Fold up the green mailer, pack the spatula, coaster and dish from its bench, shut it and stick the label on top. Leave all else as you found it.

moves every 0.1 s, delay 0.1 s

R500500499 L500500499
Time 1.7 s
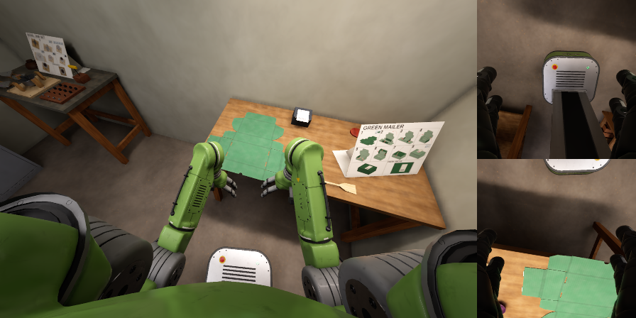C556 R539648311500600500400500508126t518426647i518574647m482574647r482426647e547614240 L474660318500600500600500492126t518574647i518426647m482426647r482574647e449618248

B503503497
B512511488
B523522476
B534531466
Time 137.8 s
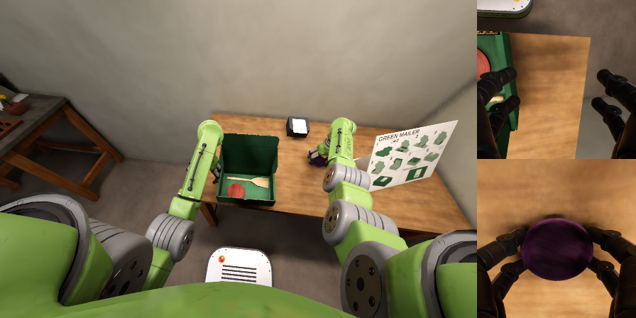C556 R606685372500600500401500513062t518461646i518539647m482540646r482461646e575609302 L458656333475596492404476511088t519552647i518448647m482448646r482552646e453613265

R489468490
R481470483e488515484
R475473478
R470476475
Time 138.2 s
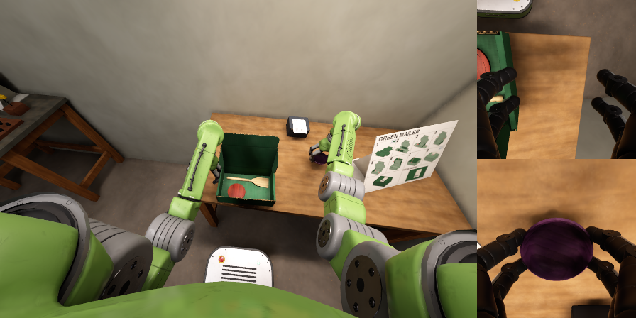C556 R601672368500600501401500513062t518461646i518539647m482539647r482462647e572613297 L458656333475596492404476511088t519552647i518448647m482448646r482552646e454613265

R469477474
R469477474
R469477475
R476482480
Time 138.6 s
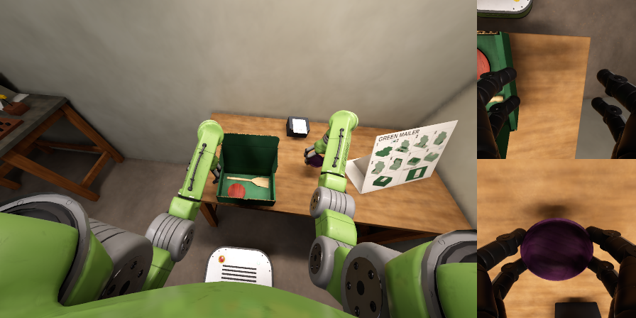C556 R589663358501600501401501513062t518461646i518539647m482539647r482462647e565618287 L458656333475596492404476511088t519552647i518448647m482448646r482552646e454613266

R487490489
hold
hold
hold
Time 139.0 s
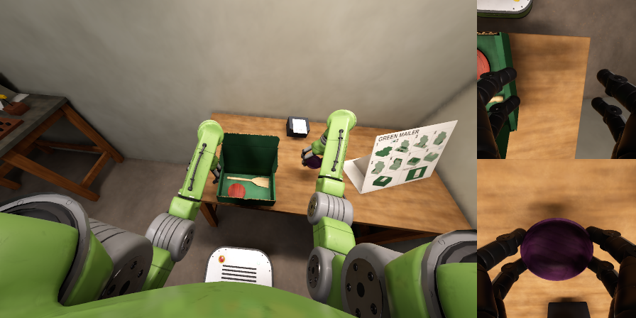C556 R585659354500600500401500513062t518461646i518539647m482539647r482462647e562618283 L458656333475596492404476511088t519552647i518448647m482448646r482552646e454613266

hold
hold
L499499498
hold
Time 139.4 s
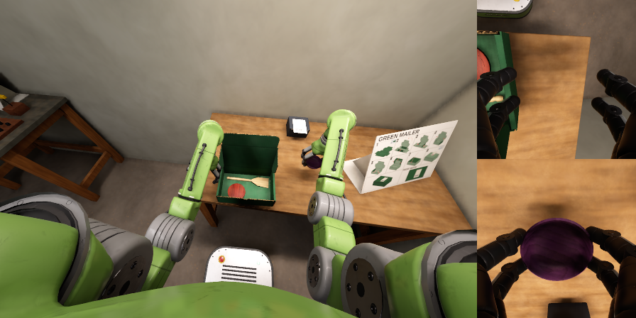C556 R585659354500600500401500513062t518461646i518539647m482539647r482462647e562617283 L458656333475596492404476511088t519552647i518448647m482448646r482552646e454613265

hold
hold
B496501500
B484505499
B469509499
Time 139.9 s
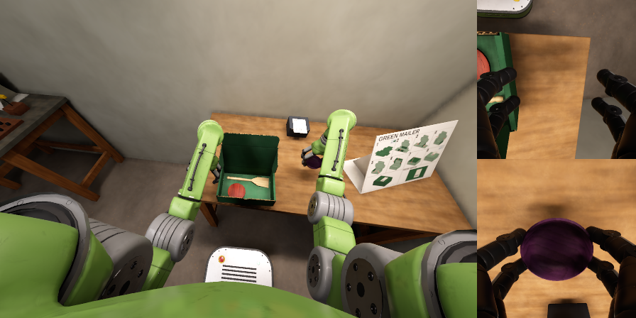C556 R585660354500600500401500513062t518461646i518539647m482539647r482462647e561617283 L458656332475596492404476511088t519552647i518448647m482448646r482552646e454613265

B460511499
B462510499
B473507499
hold
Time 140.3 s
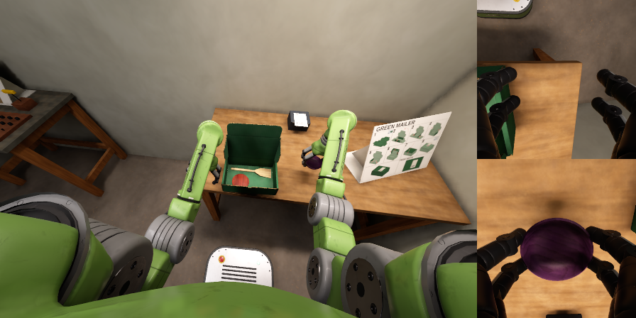C555 R585658354500600501401500513062t518461646i518539647m482539647r482462647e563618286 L458655333475597493404476511088t519552647i518448647m482448646r482552646e455613268

hold
hold
hold
hold
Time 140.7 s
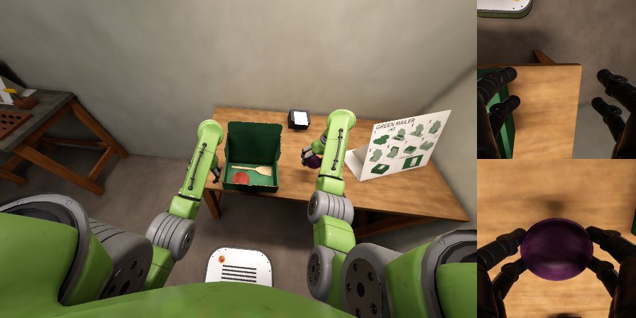C556 R585660354500600499401500513062t518461646i518539647m482539647r482462647e561617282 L458656333475596491404476511088t519552647i518448647m482448646r482552646e453613264

hold
hold
hold
hold
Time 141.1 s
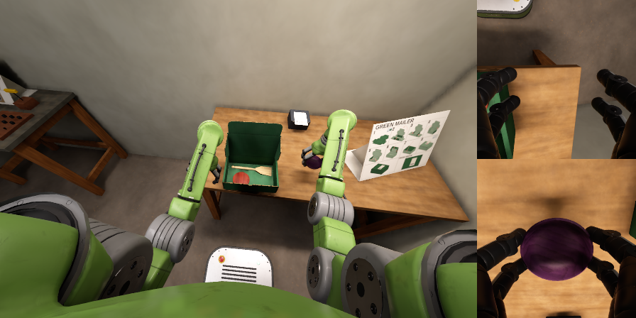C555 R585659354500600500401500513062t518461646i518539647m482539647r482462647e562618284 L458655333475597492404476511088t519552647i518448647m482448646r482552646e454613266

hold
R486500488 L500500506501495496500t500498500i500502500m500502500r500498500
R471498474 L499500510502490491500t500497500i500504500m500504500r500496500
R462498466500499500500 L498500512503487488500t500496500i500506500m500506500r500494500
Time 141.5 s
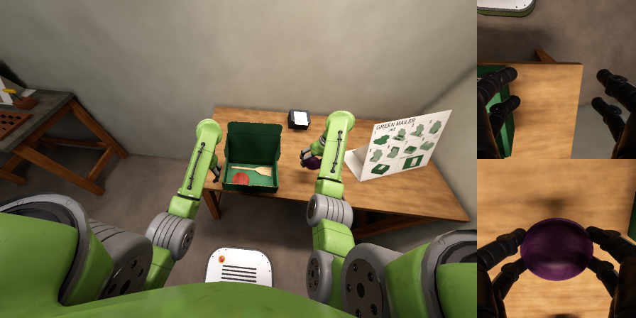C556 R581660350500600500401500513062t518461646i518539647m482539647r482462647e560618281 L458656334479597491402479507086t519551647i518449647m482449646r482551646e453613265

R461498468 L498499513503487488500t500496500i500504500r500496500
R461499472499499500500 L499500514503488489500i500505500m500505500r500495500
R460500477499499500500 L500501516502488489500t500495500i500505500m500505500r500495500
R458501485 L500501516503488489500t500498500i500505500m500505500r500495500
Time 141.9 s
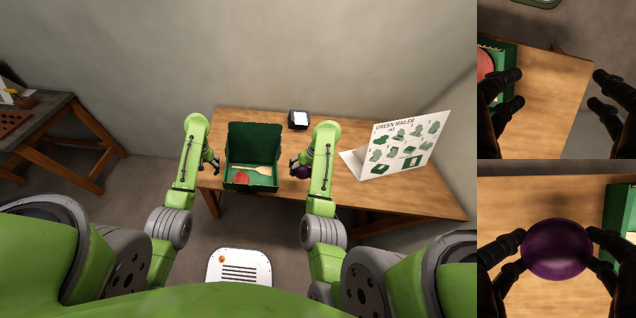C556 R566659340501600501401501512062t518461646i518539647m482539647r482462647e553620269 L459656341496600493401495488076t519547647i518455647m482455646r482545646e452613271

R455501492499499501500 L499501515503487489500t500496500i500505500m500505500r500495500
R453500498 L499501514503487489500i500505500m500505500r500495500
R453500501500498501500 L499501512502488489500t500496500
R453500503 L500500508502493493500t500495500
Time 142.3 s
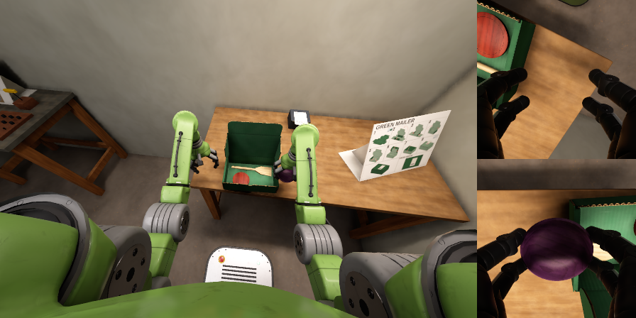C556 R548660337501600500401501511062t518461646i518539647m482539647r482462647e548620263 L459657347513599496405511471066t519542647i518461647m482460646r482539646e450613274

R454500504 Lt500497500i500504500m500504500r500496500
R455500507500499501500e488489510 Lt500497499i500506499m500506499r500494499e500502500
R459503510 Lt500499500i500499500m500500501r500501500
R471515513 L500499499i500498500m500498500r500502500
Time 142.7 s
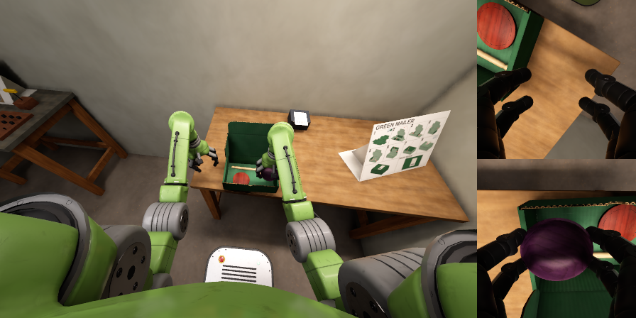C556 R529661339501600500400501509062t518461646i518539647m482539647r482462647e543618265 L459658349517599498407515467057t519538646i518465646m482465646r482535646e449615275

R484529513
R494537508
R499538503
R501535499
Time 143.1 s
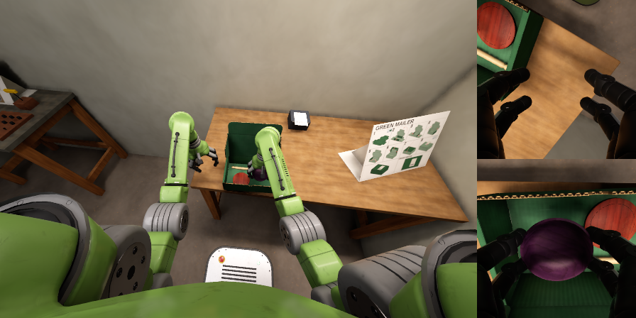C556 R523673343500600499400500509062t518461646i518539647m482539647r482462647e540621269 L459658349517599498407515467059t519538647i518463646m482462646r482537646e449615275

R502531498
R502527498501499500500
R501521499 L500499499
R501512499
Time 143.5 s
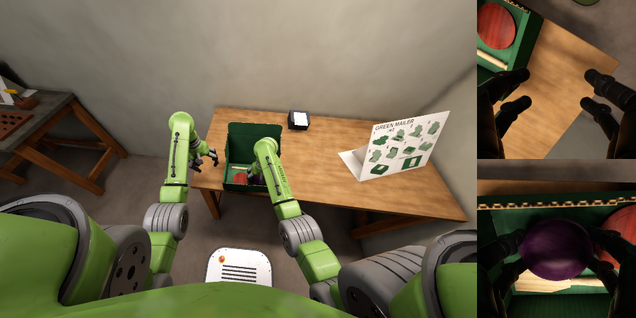C556 R523685344500600499400500508062t518461646i518539647m482539647r482462647e540626269 L459658349517599498407515467059t519538647i518463646m482462646r482537646e449615275

R500504499
R501501499
Rt500501500i500497500m500497500r500502500
Rt500499500i500499500m500499500r500501500
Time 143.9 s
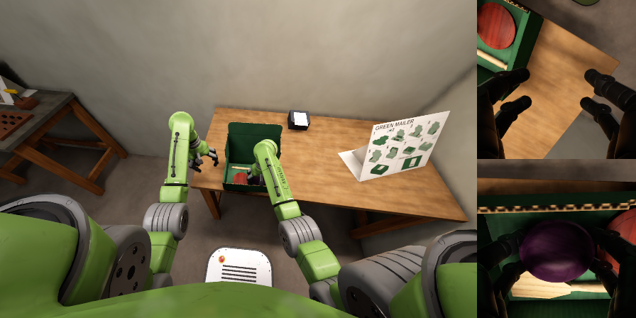C556 R523687344500600500400500508060t518462646i518538647m482538647r482463647e541627269 L459658349517599498407516467059t519538647i518463646m482462646r482537646e449615275

R501501499i500501500m500501500r500499500
Rt500498500r500498500
Rt500498500i500502500m500502500r500497500
Rt500497500i500503500m500503500r500497500
Rt500498500
Ri500503500m500503500r500498500
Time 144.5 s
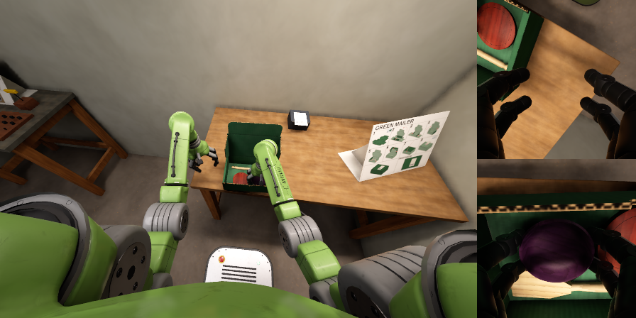C556 R523687344500600500400500508063t518459646i518539647m482539647r482461646e540627269 L459658349517599498407515467059t519538647i518463646m482462646r482537646e449615275

Rt500499500i500505500m500505500r500496500
Rt500498500i500506500m500506500r500495500
Rm500506500
Ri500505500r500496500
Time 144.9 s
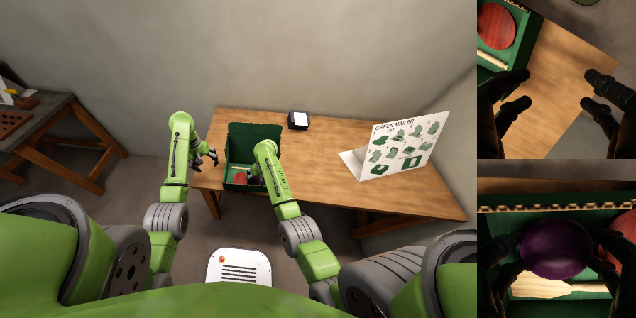C556 R523687344500600500400500508068t518458646i518541646m482542646r482459646e540627269 L459658349517599498407515467059t519538647i518463646m482462646r482537646e449615275

Rt500498500i500506500m500505500r500495500
Rr500495500
Rt500497500i500506500m500504500r500494500
Ri500506500m500504500r500495500
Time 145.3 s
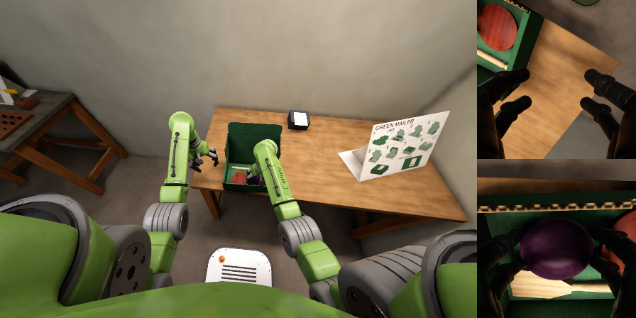C556 R523687344500600500400500508074t518456646i518546646m482547646r482454646e540627268 L459658349517599498407515467059t519538647i518463646m482462646r482537646e449615275

hold
hold
Ri500502501m500501501r500499501
Ri500500501m500500501r500500501
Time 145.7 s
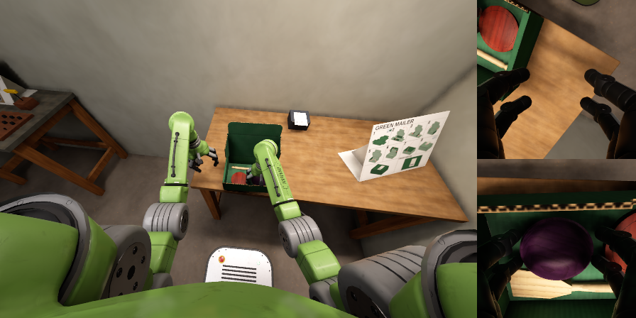C556 R523687344500600500400500508081t518454646i518551646m482550646r482450646e540627268 L459658349517599498407515467059t519538647i518463646m482462646r482537646e449615275

hold
Ri500499500m500499500r500501500
Ri500498500r500502500
Rm500498500 L501500499
Ri500497500r500503500
Rm500498500r500503500
Ri500496500m500497500r500504500
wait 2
R501485498t500498500i500499500m500499500r500501500 L500500502497494495500
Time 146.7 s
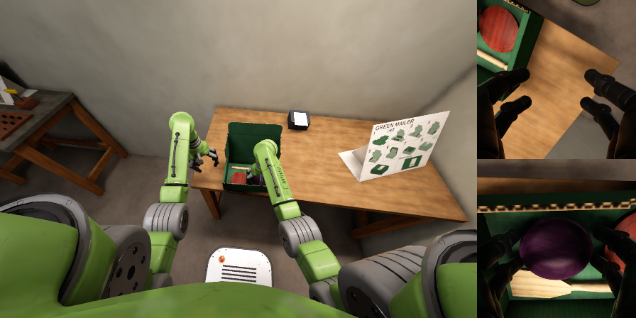C556 R523687344500600500400500508078t518454646i518548647m482548647r482452647e541627269 L459658349517599498407515467059t519538647i518463646m482462646r482537646e449615275

R501468498t500501500i500497500m500497500r500503500 L500502505493489491500
R500458499t500503500i500495500m500495500r500505500 L500502506491487489500
R500459499t500508500i500488499m500488499r500512499 L501501505491487489500
R501461498499501500500t500503500i500498500m500497500r500502500 L502500504491487489500
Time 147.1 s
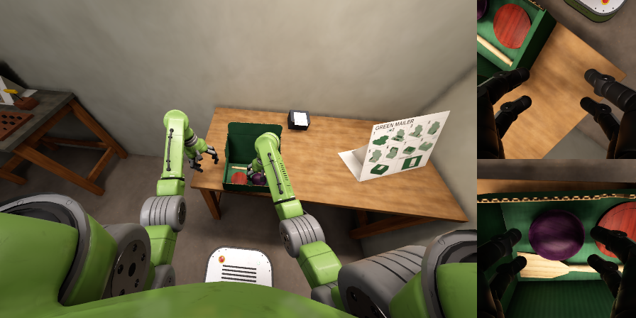C556 R523675343500600501400500508073t518455646i518544647m482544647r482456647e540624268 L460659351530595492415522452059t519538647i518463646m482462646r482537646e447612279

R503462497499502500500t500503500i500495500m500495500r500505500 L503500502492487489500
R510470493499507500500i500501500m500501500r500499500 L503500501492487489500
R518477488500513500500t500503500i500498500m500498500r500502500 L504500501492487489500
R525486484500517500500i500496500m500496500r500504500 L505500501491487489500
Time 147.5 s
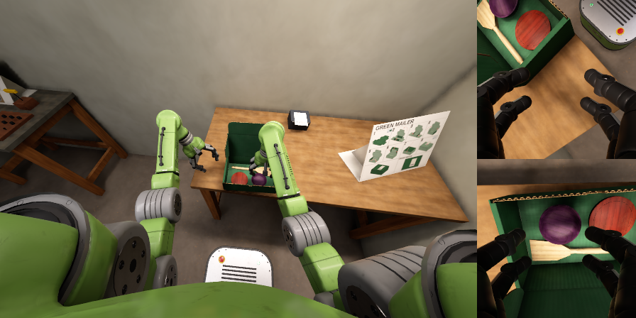C556 R525662342500600500401500515064t518459646i518539647m482539647r482461646e541617268 L461659352546588488430528435059t519538647i518463646m482462646r482537646e444609283

R528491483499519500500t500506500i500490499m500490499r500510499 L506500500491487488500
R529493483499520500500t500501500i500499500m500499500r500501500e508499487 L505500500491487488500
R529493485499520500500t500506499i500494499m500494499r500506499 L505500501492487489500
R528491490500520500500t500502500i500501500m500501500r500499500 L505500500492487489500
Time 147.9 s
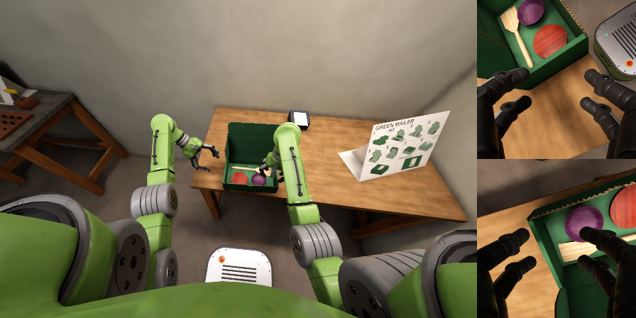C556 R536658335499600500409499541055t518463646i518534646m482534646r482466646e544615262 L464659353562577487448528419059t519538647i518463646m482462646r482537646e441607285

R528489496500520499500t500503500i500495500m500495500r500504500e506496500 L505500500491487489500
R528487501499520499500t500507499i500489498m500489498r500511498e506495506 L505500499491487489500e496502501
R528485506499520500500t500504501i500497501m500497501r500503501e506495512 L506500500491487489500e496506497
R528483509500520500500t500503500i500497500m500497500r500503500 L505500500492487489500
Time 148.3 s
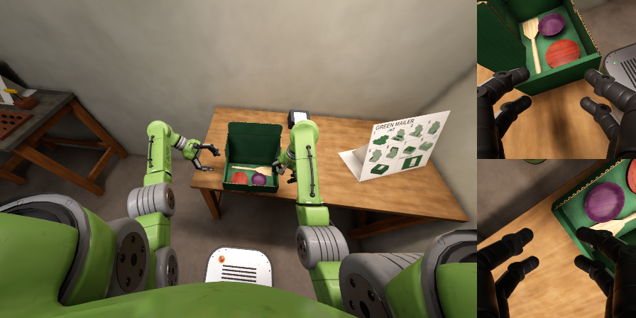C556 R548653335500600500424500565041t518469646i518527645m482527645r482473645e547614260 L466659354575565491468524408059t519538647i518463646m482462646r482537646e439608286

R527484509500520499500t500506499i500492499m500492499r500507499 L506501499491487488500
R524482511501520500500t500501500i500499500m500499500r500501500 L506500499491487488500
R520483512501520500500t500501501i500502501m500502501r500498501e507490517 L506500499492487488500
R515482515502520501500 L507500499492487488500
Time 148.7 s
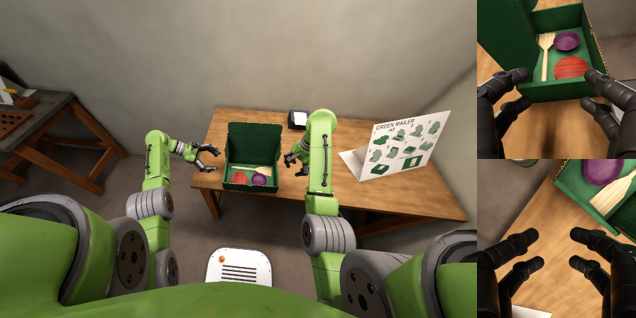C556 R558646339499600500446499584034t518473646i518523646m482523646r482476645e550608265 L469658354586551498489515402059t519538647i518463646m482462646r482537646e438610283

R510482517502520501500 L507501499492487488500
R507481518503520502500e505489516 L508502499493487487500
R504481519503519502500e504491517 L510502499494488486500
R503481520504519502500 L513503499497489485500
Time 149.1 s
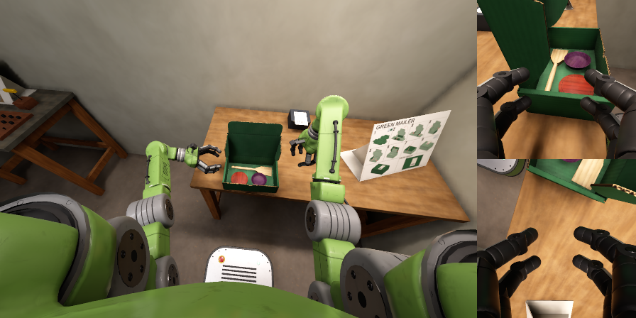C556 R562638347497600504472496596039t518473647i518527647m482527647r482473647e552603272 L472658354593535510509505401059t519538647i518463646m482462646r482537646e438612279

R502480522504519502500t500501500i500499500r500501500 L515504499499490484500
R501478528504519503500 L517507499501491483500
R499475535504517504500m500499500 L518508499503491483500
R495475543503512504500 L514514499503490487500
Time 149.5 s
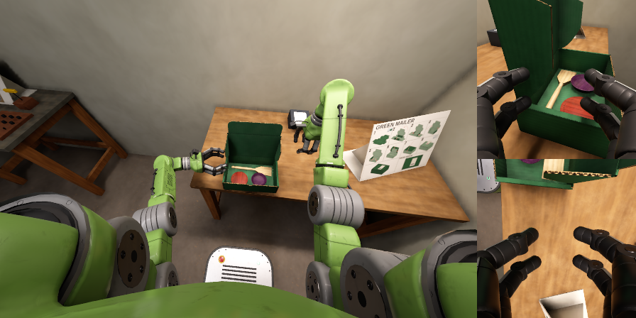C556 R563630358495600509499491600037t518473647i518527647m482527647r482473647e554597280 L479660355596514523523500403059t519538647i518463646m482462646r482537646e440618275

R489476547503506503500 L510518499502490492500
R479478545503502502500e496480540 L505519499501493497500e503506495
R469482538e489484534 L502518498
R456488524502500499500e481489520 L500513497
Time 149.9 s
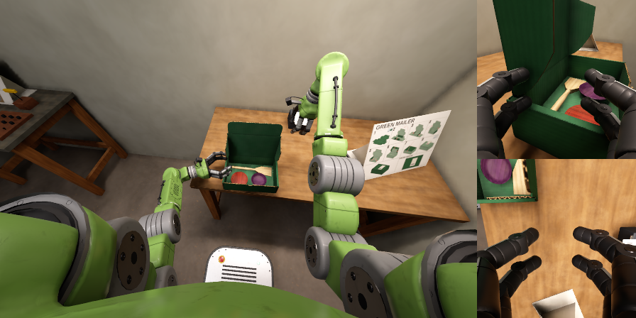C556 R556621376492599511508489599037t518474647i518526647m482526647r482473647e554587296 L482665356594503534534500406060t519538647i518462646m482463646r482539646e441623271

R446495512501500498500e474494509
R440499506500500497500e470498505 Lm500498501e499507501
R440500505500500496500e469498505 Lm500498501r500499501
R441500505500500497500e469495506
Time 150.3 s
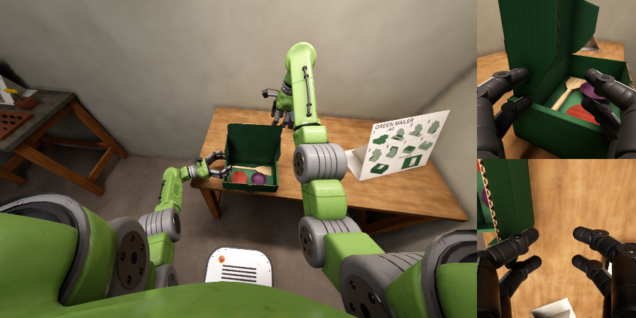C555 R535618382495599511508489599037t518474647i518526647m482526647r482474647e544583303 L482665357594503534534500406060t519538647i518462646m482464646r482539646e441623273

R442499504500500497500e469492506 L501512496m500497501r500498501
R442499504499500497500e468490509 Lm500496500r500497500
R445499502499500497500t500498500i500502500m500502500r500498500e469489508
R461500495498500499500e480491500 Lr500496500e500507500
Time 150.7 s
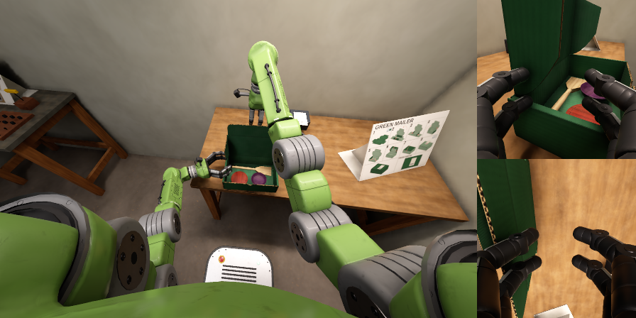C555 R514618383499599511508490599037t518474647i518526647m482526647r482474647e531580306 L482666357594504535535500406060t519538647i518462646m482464647r482540647e441623273

R480501485497500500500i500502500m500502500e491498492 Lm500496500
R491502477497500501500t500497500i500503500m500503500r500496500e498507486 Lm500495500r500496500
R494503471497500501500r500495500e500511481
R495506466 Lm500495500
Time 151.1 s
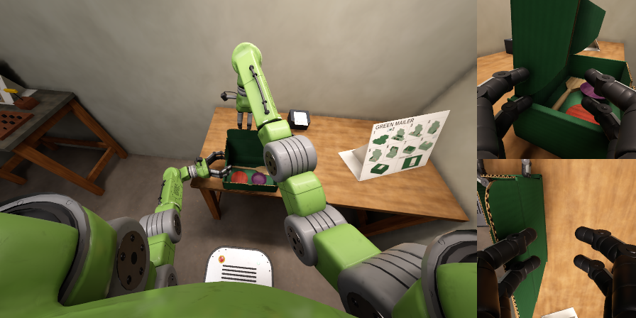C555 R503618376501600507508493599043t518470647i518529647m482529647r482472647e526579304 L482665357594503534534500406060t519538647i518462646m482463647r482539647e442624273

R496508463r500496500 Lm500495500r500497499
R497512461
R497516463497500500500t500498500i500502500m500503500r500494500
R498518470495500500500i500503500r500493500 Lm500494500
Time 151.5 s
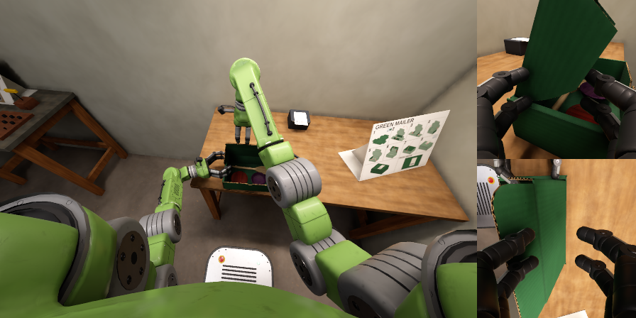C555 R501622360500600507508493599045t518469647i518530647m482530647r482470646e527585291 L482665357594503534534500406060t519538647i518462646m482463646r482537646e442624273

R498519478494500500500
R499520486t500496500i500504500m500504500r500492500
R499522491t500498500i500502500m500502500 Lr500499501
R500525495501500500500t500493500i500505500m500505500r500490500 Lm500495501
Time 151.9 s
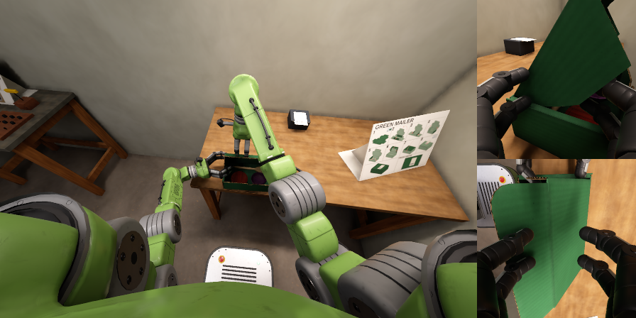C555 R500629352500600502508499600050t518467647i518534647m482534647r482465646e529588284 L482666357594504534534500406062t518541647i518462646m482462646r482536646e442624273

R500529499504500499500t500495500i500502500m500502500r500493501 Lt500498499i500501500m500499500r500498500
R501532505506500499500t500490500i500506500m500506500r500489501 Lt500494499i500507499m500508499r500493499
R501532510507500499500t500492500m500504500 Lt500489499i500514498m500515498r500487498
R501523510e501527497 Lt501485498i500518497m500520497r500483497e499502502
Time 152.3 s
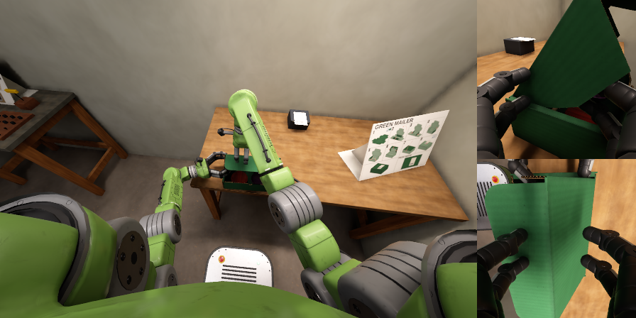C555 R500638352500600507508493599062t518460646i518538647m482538647r482457646e530596281 L482666357594504534534501406060t518542646i518465646m482461646r482534646e442624273

Re500517498 Lt501488499i500512498m500517497r500487498
Rt500503500i500495499m500495499r500504500 Lt501493499i500507499m500511498r500493499
Rt500508500i500489499m500490499r500511500 Lt500496500i500503500m500508499r500498501
Rr500512500 Lt500498500i500501500m500505499r500500501
